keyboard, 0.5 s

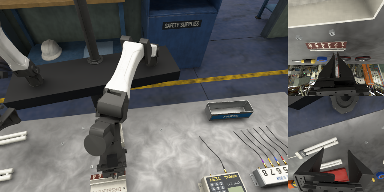R -473 522 335, 1 100 -1, 98 -2 -22, 75. L -93 607 171, 7 77 -64, 98 6 17, 8. Camera 645, 0 77 64, 100 0 0

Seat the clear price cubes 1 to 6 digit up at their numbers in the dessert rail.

L> d1 f10 e1 l1 x8
